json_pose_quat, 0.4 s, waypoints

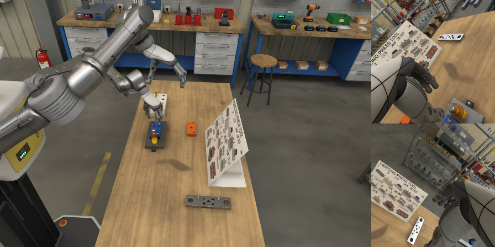R 659 130 573, 0 0 -100, 100 0 0, 104, tips 9 -10 133, 25 112 135, 7 113 135, -11 113 131. L 562 370 203, 0 2 -100, -87 49 1, 39, tips 14 -23 134, 26 -79 135, 7 -78 135, -11 -43 71. Base. Camera 743 -683 1031, 0 78 -63, 100 3 3
{"right": {"position": [0.659, 0.130, 0.573], "rotation": [0.000, 0.707, 0.707, -0.002], "gripper": 0.104, "thumb": [0.009, -0.010, 0.133], "index": [0.025, 0.112, 0.135], "middle": [0.007, 0.113, 0.135], "ring": [-0.011, 0.113, 0.131]}, "left": {"position": [0.562, 0.370, 0.203], "rotation": [0.008, -0.505, 0.863, 0.008], "gripper": 0.039, "thumb": [0.014, -0.023, 0.134], "index": [0.026, -0.079, 0.135], "middle": [0.007, -0.078, 0.135], "ring": [-0.011, -0.043, 0.071]}, "base": [0.000, 0.000, 0.000]}

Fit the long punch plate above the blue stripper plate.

{"right": {"position": [0.656, 0.129, 0.574], "rotation": [0.000, 0.707, 0.707, -0.001]}, "left": {"position": [0.560, 0.369, 0.205], "rotation": [0.009, -0.505, 0.863, 0.008], "ring": [-0.011, -0.044, 0.070]}, "base": [0.013, 0.008, -0.029]}
